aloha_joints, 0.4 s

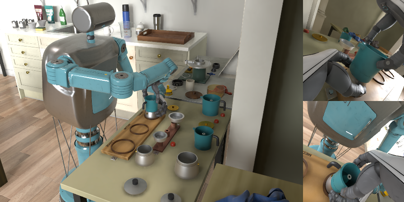R joints 96 -2 -85 72 119 -90 -86, 396 79 120, 1 0 -100, -94 33 -1, 63, tips 15 9 124, 24 87 125, 6 87 125. L joints 3 31 -12 116 90 -49 14, 396 83 40, -24 -92 -31, -97 26 0, 56, tips 15 -10 124, 24 -79 126, 7 -84 125. Torso joints 218. Base. Camera 961 -1095 740, -39 81 -44, 90 43 -2
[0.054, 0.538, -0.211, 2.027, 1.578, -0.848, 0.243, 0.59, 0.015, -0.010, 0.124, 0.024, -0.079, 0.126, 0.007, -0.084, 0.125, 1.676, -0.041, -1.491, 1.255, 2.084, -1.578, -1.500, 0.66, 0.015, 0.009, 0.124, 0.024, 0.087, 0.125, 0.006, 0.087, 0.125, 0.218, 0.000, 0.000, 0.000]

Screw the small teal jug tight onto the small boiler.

[0.053, 0.537, -0.211, 2.027, 1.578, -0.847, 0.239, 0.43, 0.017, -0.053, 0.113, 0.022, -0.057, 0.121, 0.005, -0.062, 0.120, 1.688, 0.137, -1.519, 1.519, 2.016, -1.246, -1.033, 0.50, 0.018, 0.051, 0.114, 0.022, 0.063, 0.122, 0.006, 0.065, 0.120, 0.218, 0.000, 0.000, 0.000]
